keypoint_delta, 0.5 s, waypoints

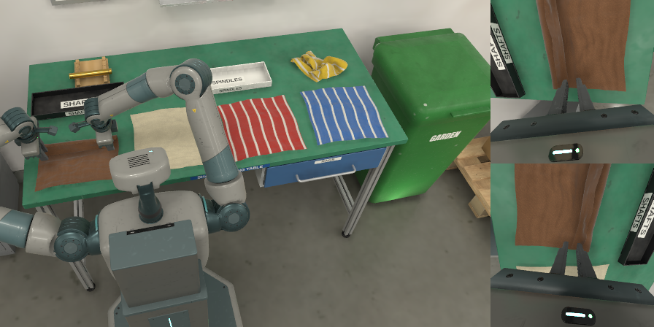R -428 1286 1045, -7 96 28, -23 -29 93, 20. L -649 1286 990, -7 96 28, 23 29 -93, 20. Base. Camera 2195, 4 80 60, 100 -5 0

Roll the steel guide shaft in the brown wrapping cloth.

R574458550511504462505510484 L505470524500507446516506504 B500500500
